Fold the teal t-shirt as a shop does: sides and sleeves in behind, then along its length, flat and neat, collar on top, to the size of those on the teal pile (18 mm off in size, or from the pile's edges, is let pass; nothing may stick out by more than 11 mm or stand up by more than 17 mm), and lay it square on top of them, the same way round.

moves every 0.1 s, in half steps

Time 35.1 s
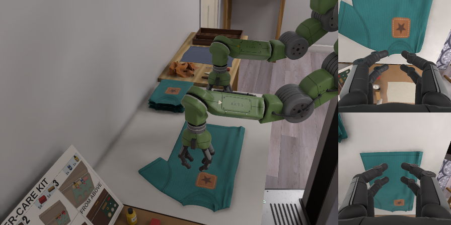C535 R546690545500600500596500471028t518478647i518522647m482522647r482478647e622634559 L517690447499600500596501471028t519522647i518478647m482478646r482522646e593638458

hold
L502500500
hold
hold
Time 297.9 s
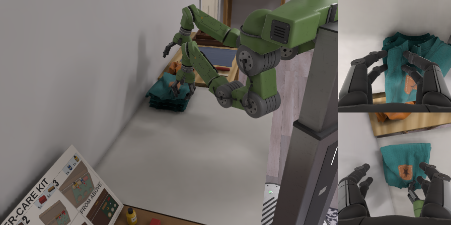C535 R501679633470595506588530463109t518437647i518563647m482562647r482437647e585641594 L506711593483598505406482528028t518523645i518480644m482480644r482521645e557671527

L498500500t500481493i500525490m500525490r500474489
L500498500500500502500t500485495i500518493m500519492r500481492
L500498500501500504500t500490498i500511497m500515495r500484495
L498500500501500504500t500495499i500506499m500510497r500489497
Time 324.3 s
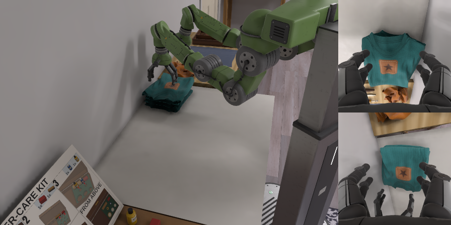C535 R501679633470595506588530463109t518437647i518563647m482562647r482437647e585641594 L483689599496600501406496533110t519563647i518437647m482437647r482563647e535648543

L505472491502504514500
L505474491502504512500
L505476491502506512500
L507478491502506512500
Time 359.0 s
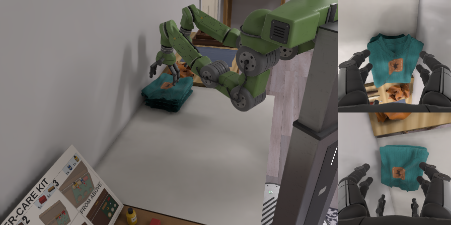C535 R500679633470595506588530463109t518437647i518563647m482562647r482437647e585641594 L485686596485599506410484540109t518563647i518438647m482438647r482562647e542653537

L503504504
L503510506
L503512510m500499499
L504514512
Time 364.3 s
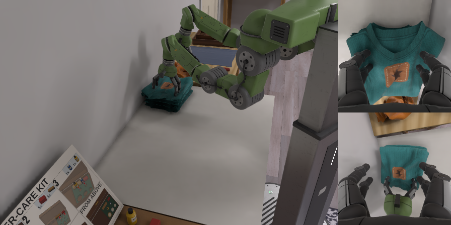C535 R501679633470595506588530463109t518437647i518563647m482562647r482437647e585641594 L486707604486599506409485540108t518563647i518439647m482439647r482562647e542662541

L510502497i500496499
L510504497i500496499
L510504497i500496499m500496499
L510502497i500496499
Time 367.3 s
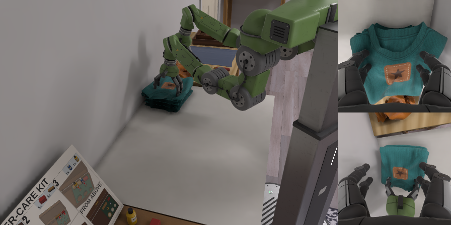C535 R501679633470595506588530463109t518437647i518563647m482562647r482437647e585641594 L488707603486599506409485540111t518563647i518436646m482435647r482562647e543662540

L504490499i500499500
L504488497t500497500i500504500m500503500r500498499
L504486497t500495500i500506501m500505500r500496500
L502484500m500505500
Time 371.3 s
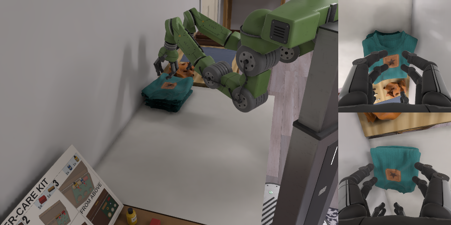C535 R506684631475597505589524461087t518448647i518551647m482550647r482450647e587646593 L486682598477597510411475539030t518523646i518477646m482478646r482523647e544654537

R519516493499500494500t500507500m500495500r500505500
R517516493499500494500t500502500i500495500m500495500r500505500
R515516494497500494500t500504500i500495500m500495500r500505500
R516514496497500494500t500506500i500495500m500495500r500505500
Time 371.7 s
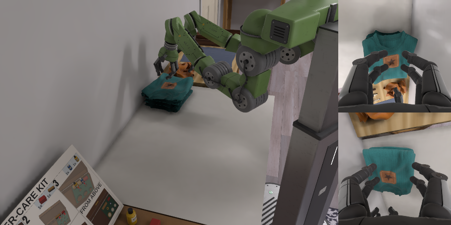C535 R509688629480598503590520461076t518453647i518546647m482544647r482455647e588647592 L486682598477597510411475539030t518523646i518477646m482478646r482523647e544654537

R516516496499500494500t500505500i500495500m500495500r500505500
R513516494499502494500i500495500m500495500r500505500
R513518494499502494500t500504500i500495500m500495500r500505500
R514518496499500494500t500505500i500495500m500495500r500505500
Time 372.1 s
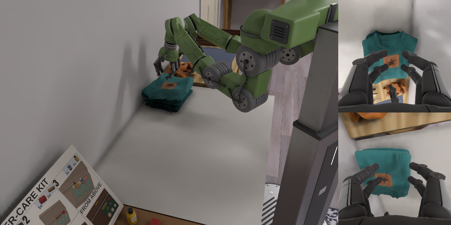C535 R512692628484599503590515460065t518459647i518540647m482539647r482461647e588649592 L486682598477597510411475539030t518523646i518477646m482478646r482523647e544654537

R512516496497500494500t500507500i500495500m500495500r500505500
R508516497497500494500i500495500m500495500r500505500
R508516499499500494500t500505500i500495500m500495500r500505500
R508516497t500505500i500495500m500495500r500505500
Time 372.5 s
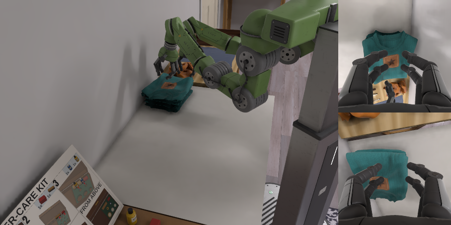C535 R513696628489599501591510460053t518466647i518535647m482533647r482466647e588648592 L486682598477597510411475539030t518523646i518477646m482478646r482523647e544654537

R506512497t500505500i500495500m500495500r500505500
R506512499t500505500i500495500m500495500r500505500
R506514499t500506500i500495500m500495500r500505500
R506514499t500506500i500495500m500495500r500505500
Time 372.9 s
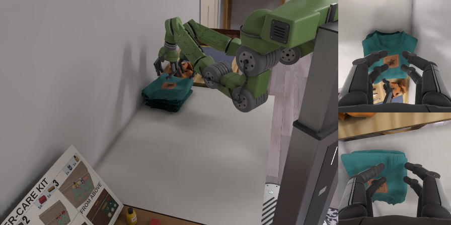C535 R514700628489599501591510460041t518472647i518529647m482528647r482472647e588650592 L486682598477597510411475539030t518523646i518477646m482478646r482523647e544654537

R506512499t500506500i500495500m500495500r500505500
R506510499i500495500m500496500r500505500
R504510499t500507498i500490498m500490498r500510498
R504508499t500513496i500481494m500481494r500519494
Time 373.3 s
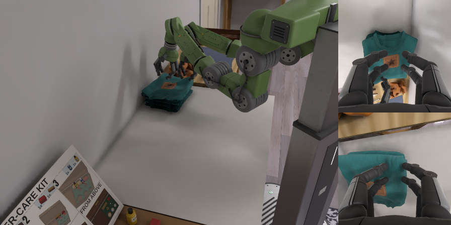C535 R514703628489599501591510460028t518479647i518523647m482522646r482478647e589652592 L486682598477597510411475539030t518523646i518477646m482478646r482523647e544654537

R504504497t500499500i500499500m500500501r500499500
Rm500506502r500494502
R502498500i500509503m500510503r500490503
hold
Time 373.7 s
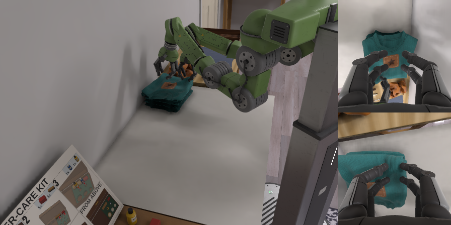C535 R514703627489599501591510460025t518478646i518520646m482520647r482480646e589653592 L486682598477597510411475539030t518523646i518477646m482478646r482523647e544654537

hold
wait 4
R502500500
R502504500
R500504500
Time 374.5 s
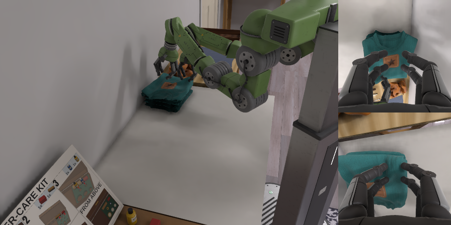C535 R514704628489599501591510460028t518478647i518521646m482522647r482478647e589652592 L486682598477597510411475539030t518523646i518477646m482478646r482523647e544654537

R500506500
R500506500
R500506500498502502500
R502506500
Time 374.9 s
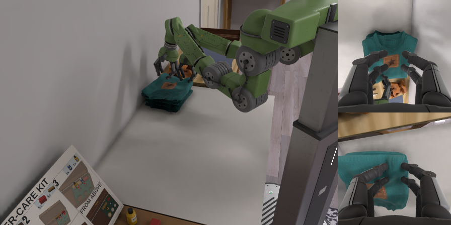C535 R513705628489599501591510459028t518478647i518522646m482522647r482478647e588652592 L486682598477597510411475539030t518523646i518477646m482478646r482523647e544654537

R504508501500500500500
R504508499
R502508498
R502508498
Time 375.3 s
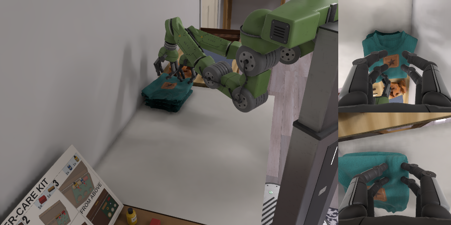C535 R513708628489599501591510459028t518478647i518522646m482522647r482478647e588653592 L486682598477597510411475539030t518523646i518477646m482478646r482523647e544654537

R504508499
R504508499i500501500
R504510499
R504512499
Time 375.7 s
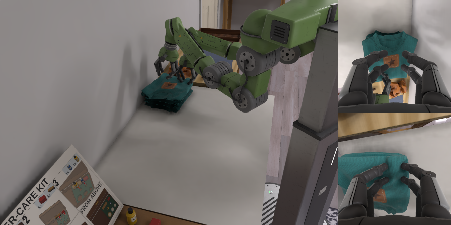C535 R513709628489599501591510459027t518478647i518521646m482521646r482478647e588653592 L486682598477597510411475539030t518523646i518477646m482478646r482523647e544654537

R504512499i500502501m500501500
R502498500
R504498499i500503502
hold
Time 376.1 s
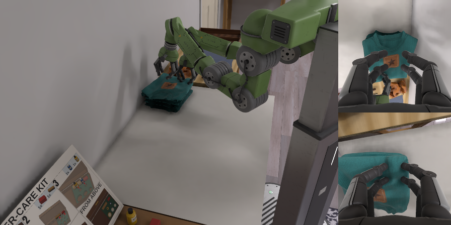C535 R513709628489599501591510459028t518478647i518521646m482522646r482478647e588653592 L486682598477597510411475539030t518523646i518477646m482478646r482523647e544654537

hold
hold
Ri500503502
Rm500501501
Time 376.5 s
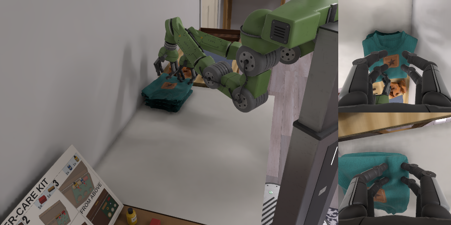C535 R513709628489599501591510459028t518478647i518521647m482522646r482478647e588653592 L486682598477597510411475539030t518523646i518477646m482478646r482523647e544654537

R504498499
R504494499
R504490499
R504484499i500502500m500499500
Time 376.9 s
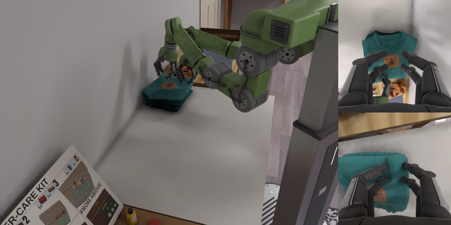C535 R513707628489599501591510459030t518478647i518524648m482523647r482478647e588653592 L486682598477597510411475539030t518523646i518477646m482478646r482523647e544654537

R504482499
R504484497i500499499
R506484497i500498499
R508486497
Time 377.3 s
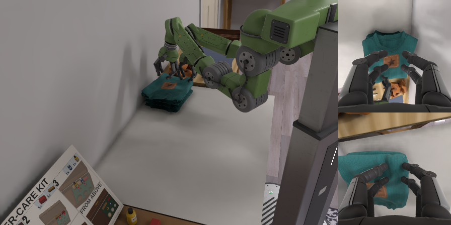C535 R513704628489599501591510459029t518478647i518523647m482522647r482478647e588652592 L486682598477597510411475539030t518523646i518477646m482478646r482523647e544654537

R510488497
R510492498
R506494499
hold
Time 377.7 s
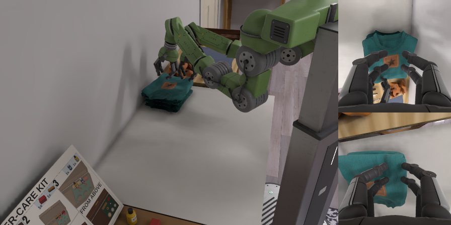C535 R514703628489599501591510459029t518478647i518523647m482522647r482478647e589652592 L486682598477597510411475539030t518523646i518477646m482478646r482523647e544654537

hold
hold
L510504497t500498500i500502500m500502500r500497500
L515510494500500498500t500496499i500505499m500505499r500494499
L517514493499500496500t500488496i500517494m500517494r500482494
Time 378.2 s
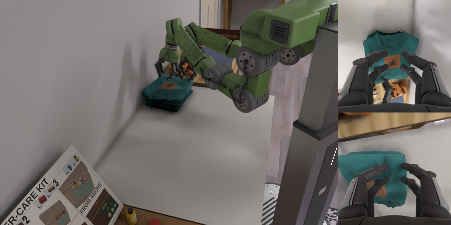C535 R514703628489599501591510459029t518478647i518523647m482522647r482478647e589652592 L487683598478597510411476539027t518521646i518479646m482479646r482521647e545654536

L519516491t500498499i500504499m500503499r500496499
R504498499500498498500 L519516491500500498500t500492498i500512496m500512496r500488496
L521518491499500496500t500505502i500492503m500492503r500509503
R504500499500500498500 L521518491499500494500t500504502m500493503
